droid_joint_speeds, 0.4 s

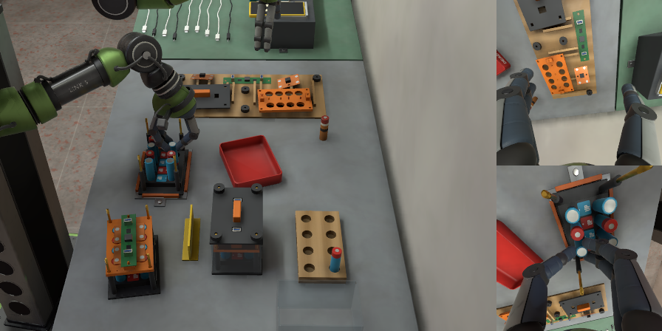R joints -43 -13 112 -23 -73 -137, 349 -15 81, -9 0 -100, -100 -3 9, 8, tips 0 -12 145, 12 13 146, -12 13 146. L joints 6 7 106 -40 -101 -113, 502 335 173, 0 0 -100, 9 100 0, 126, tips 0 75 145, 12 -74 147, -12 -74 147. Torso joints 783. Base. Camera 705 -1015 1004, -14 71 -69, 98 19 0

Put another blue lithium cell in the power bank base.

[0.00, 0.00, -0.02, 0.00, 0.02, 0.01, 0.91, 0.000, -0.032, 0.011, 0.000, 0.026, 0.008, 0.000, 0.030, 0.010, 0.00, 0.00, 0.00, 0.00, 0.00, 0.00, 0.00, 0.000, 0.000, 0.000, 0.000, 0.000, 0.000, 0.000, 0.000, 0.000, 0.000, 0.000, 0.000, 0.000]
